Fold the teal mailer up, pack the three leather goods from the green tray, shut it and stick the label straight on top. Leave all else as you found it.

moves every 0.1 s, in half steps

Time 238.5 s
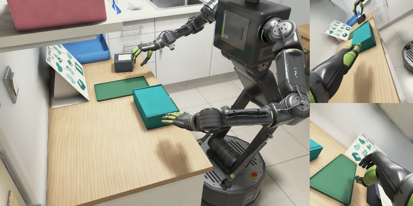C536 R473666575449583478423445469036t515522624i521572625m504573626r488573622l472575609e560645656 L525678439490599514557517420030t555396574i527357597m504347602r483355597l460377585e613637424

R517506616497496510500e618470532
R518504628495496512500e606450531
R519504636495496514500e592438527
R519504640495494514500
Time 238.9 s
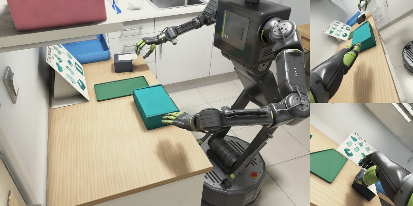C536 R476668606442577473430436468036t515522624i521572625m504572625r488573622l472575609e584634663 L524678439490599514557517420030t555396574i527357597m504347602r483355597l460377585e613637424

R517508636495494516500
R514526624488494525500
R510546601483496537500
R496558550481498541500
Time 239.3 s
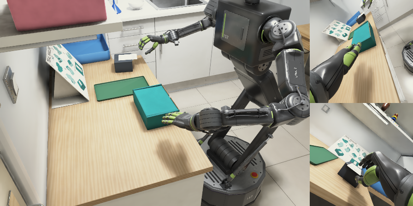C536 R478674631428559464447419473036t515521624i521572625m504572625r488573622l472575609e593637660 L525678439490599514557517420030t555396574i527357597m504347602r483355597l460377585e613637424

R480558500483498535500
R466540477490498519500
R464520477
R477506486500500500500
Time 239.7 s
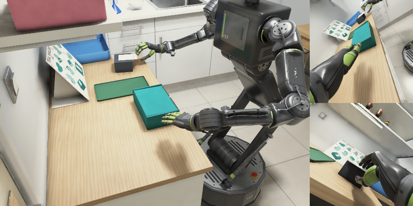C536 R471681627421547460458412479036t515521624i521572625m504572625r488573622l472575609e586652651 L524678439491599514557517420030t555396574i527357597m504347602r483355597l460377585e613637424

hold
hold
hold
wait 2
R500498498
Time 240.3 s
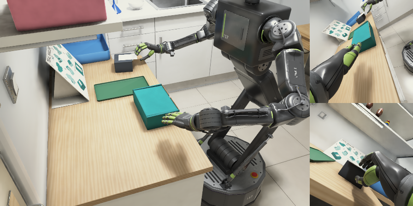C536 R471682627422547460458412479036t515521624i521572625m504572625r488573622l472575609e585653651 L524678439491599514557517420030t555396574i527357597m504347602r483355597l460377585e613637424

hold
R502498498
R502498498
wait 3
Re493482515
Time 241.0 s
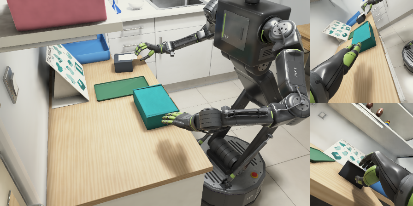C536 R471682627422547460458412479036t515521624i521572625m504572625r488573622l472575609e585653651 L524678439491599514557517420030t555396574i527357597m504347602r483355597l460377585e613637424

Re486468529
Re484466529
Re482466527
Re478464526
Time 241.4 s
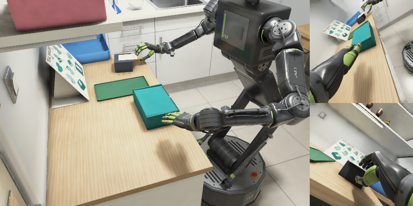C536 R471682627422547460458412479036t515521624i521572625m504572625r488573622l472575609e582646657 L524678439491599514557517420030t555396574i527357597m504347602r483355597l460377585e613637424

Re476464526
R500496500e474464524
Re472464522
R502496498502498502500e468462520
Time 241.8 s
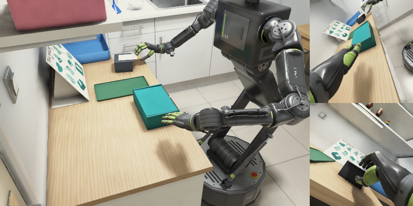C536 R470682627422547460458412479036t515521624i521572625m504572625r488573622l472575609e576637662 L524678439491599514557517420030t555396574i527357597m504347602r483355597l460377585e613637424

Re466462517
Re461460517
Re457458515
R500496498e455460510
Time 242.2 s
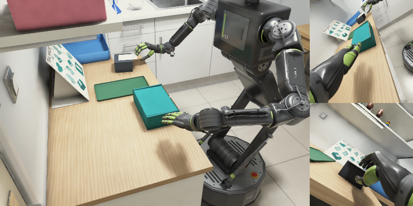C536 R471682627421547460458412478036t515521624i521572625m504572625r488573622l472575609e568629665 L524678439491599514557517420030t555396574i527357597m504347602r483355597l460377585e613637424

Re451460506
Re450460504
Re450466500
Re450468496
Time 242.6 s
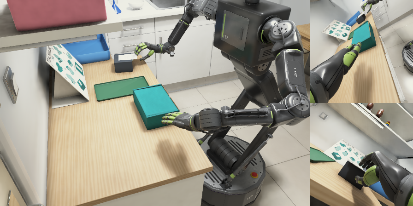C536 R471682627422547460458412479036t515521624i521572625m504572625r488573622l472575609e557620666 L524678439491599514557517420030t555396574i527357597m504347602r483355597l460377585e613637424

Re448472492
R500496498e453478490
Re463480491
Re469486491
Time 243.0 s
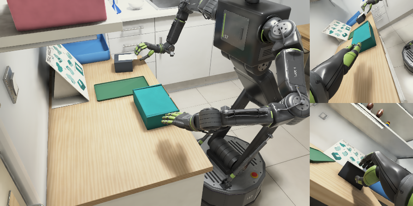C536 R470682627421547460458412479036t515521624i521572625m504572625r488573622l472575609e547615664 L524678439491599514557517420030t555396574i527357597m504347602r483355597l460377585e613637424

Re475488492
R502496500e479492492
Re481492492
R498496498t500504500i500495500m500495500r500495500l500495500
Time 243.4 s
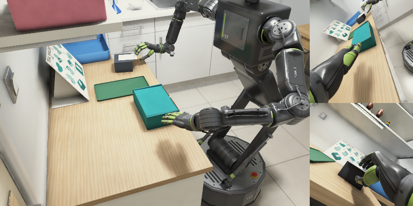C536 R470682627422547460458412479036t515521624i521572625m504572625r488573622l472575609e542612663 L524678439491599514557517420030t555396574i527357597m504347602r483355597l460377585e613637424

R489494493
R481492488t500504500i500495500m500495500r500495500l500495500
R477494488t500503500i500495500m500495500r500495500l500495500
R479498488t500503500i500495500m500495500r500495500l500495500
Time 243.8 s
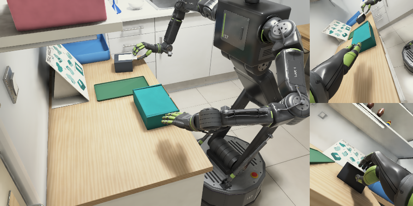C536 R466681625422547460458412479025t515526624i521566625m504566625r488567622l472568609e542613662 L524678439491599514557517420030t555396574i527357597m504347602r483355597l460377585e613637424

R489498493500500502500t500503500i500495500m500495500r500494500l500494500
Rt500503500i500495500m500495500r500494500l500494500
Rt500504500i500495500m500495500r500494500l501494500
Rt500504500i500499500m500497500r500494500l501494500
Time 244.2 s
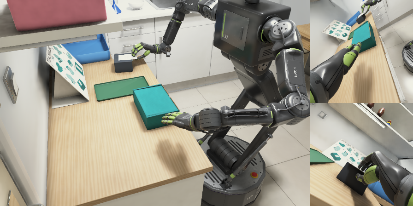C536 R464681624421547460458412479016t515530624i521560626m504560626r488559622l472560609e542615662 L524678439491599514557517420030t555396574i527357597m504347602r483355597l460377585e613637424

Rt500504500m500500499r500494500l500494500
Rt500504500r500499500l500494500
Rt500504500
Rt500504500
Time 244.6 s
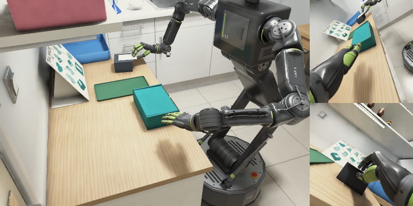C536 R464681624421547460458412479011t515535624i521561626m504560625r487558623l472553610e542615662 L524678439491599514557517420030t555396574i527357597m504347602r483355597l460377585e613637424

Rt500504500r500499499
Rt500504500
Rt500504500
R502492500t499504500
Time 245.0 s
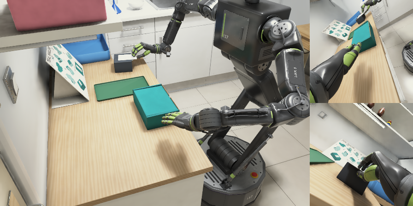C536 R464681624421547460458412479006t516540624i521561626m504561625r487558622l472552609e542615662 L524678439491599514557517420030t555396574i527357597m504347602r483355597l460377585e613637424

R502480500t500501500i500498499l500503500
R502464498t500504499i500495499m500498500r500498499l500504500
R504448500t501507497i500494498m500497499l500503500
R508436501t500501500i500496500m500496500r500495500l500498500
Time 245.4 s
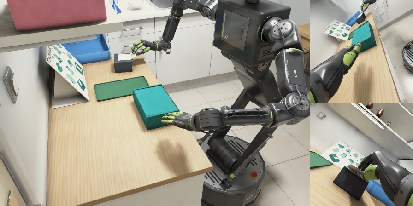C536 R465676624421547460458412479002t515542624i521557625m504559625r487556621l473556609e538606661 L524678439491599514557517420030t555396574i527357597m504347602r483355597l460377585e613637424

R514424503t500497501i500501501m500499501e458410475
R516416501t500501500i500501500m500501500r500499500l500501500e464404469
R519410489498498502500t501507498i499499499m500500499e473406466
R523420466t501510496i499496498r500502500e481422466
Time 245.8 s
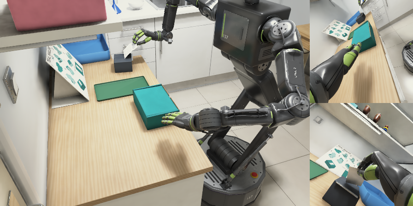C536 R467659625421547460458412479000t515543624i521557625m504558625r487553621l472555609e529585655 L524678439491599514557517420030t555396574i527357597m504347602r483355597l460377585e613637424

R520452431496498504500e489462481
R516484405494498504500i500495498m500497499l500499500
R512498397494496504500r500499500
R512500397494496505500
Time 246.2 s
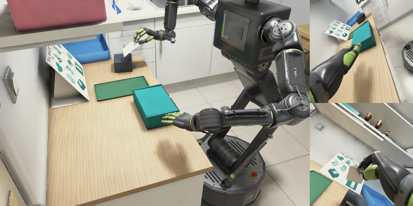C536 R471651606421544457460410481000t515545623i521557624m504558625r487554621l472555609e529583654 L524678439491599514557517420030t555396574i527357597m504347602r483355597l460377585e613637424

R513502395494496504500
R513500395496496504500
R514500395496496504500
R514500395494496504500
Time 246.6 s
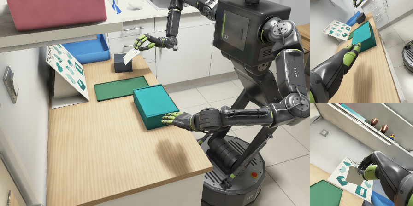C536 R474651582421540453463409484000t516545623i521556624m504558624r487553621l472555609e535602660 L524678439491599514557517420030t555396574i527357597m504347602r483355597l460377585e613637424

R512500397494496504500e562664505
R514500397496496504500e554664478
R524500396496496504500e532644454
R535500394494496504500e517624439
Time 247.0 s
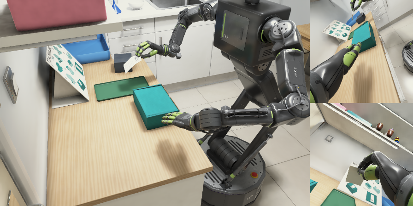C536 R477651560421536450465407487000t516545623i521556624m504558624r487553621l472555609e546636656 L524678439491599514557517420030t555396574i527357597m504347602r483355597l460377585e613637424

R542500397494496504500
R546500401494496505500
R548500402494494505500
R548500404494494504500
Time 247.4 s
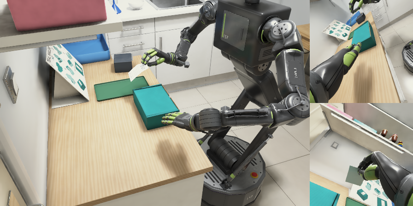C536 R487651537421531447469405491000t516545623i521556624m504558624r487553621l472555609e549658640 L524678439491599514557517420030t555396574i527357597m504347602r483355597l460377585e613637424

R548500404494496504500
R546502405496496504500
R545504413496496504500
R540512429496496502500e509530435
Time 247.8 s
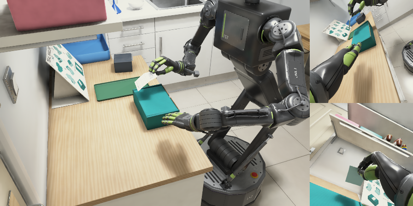C536 R497651517422527444472404494000t516545623i521556624m504558624r487553621l472555609e553671621 L524678439491599514557517420030t555396574i527357597m504347602r483355597l460377585e613637424

R529526462e505514466
R517530493498498500500
R506520504
hold
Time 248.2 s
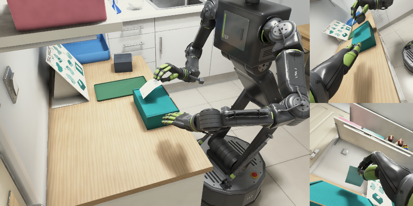C536 R501657511422526443472404495000t516545623i521556624m504558624r487553621l472555609e554673617 L524678439491599514557517420030t555396574i527357597m504347602r483355597l460377585e613637424

hold
Rt500506498
hold
R502498504
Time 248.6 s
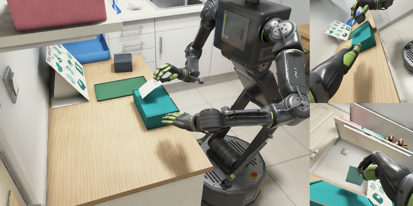C536 R501657511422526443472404495000t515545623i521556624m504557624r487553621l472555609e554673617 L525678439491599514557517420030t555396574i527357597m504347602r483355597l460377585e613637424

R502498506
R500498506
hold
hold
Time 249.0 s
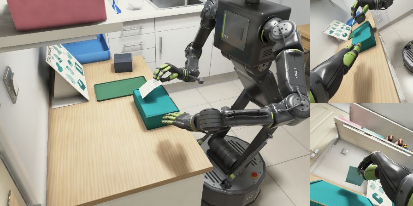C536 R501657512422526443472404495000t515545623i521556624m504558624r487553621l472555609e554673617 L525678439491599514557517420030t555396574i527357597m504347602r483355597l460377585e613637424

R505510508494498500500
R511526515490496499500 L500498506
R513536515492496497500 L488498523500502500500
R511542513494496498500 L476498546500504500500
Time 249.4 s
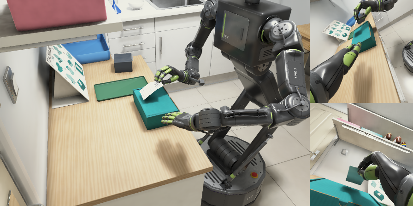C536 R502662514424524440471404499000t515545623i521556624m504558624r487553621l472555609e555672619 L523679441491599514557517420030t555396574i527357597m504347602r483355597l460377585e612637424

R507542509498498498500 L462498571500508500500
R506538504500500498500 L451498588500510502500
R506530504 L446496594500510502500
R506524504 L450498596500510500500
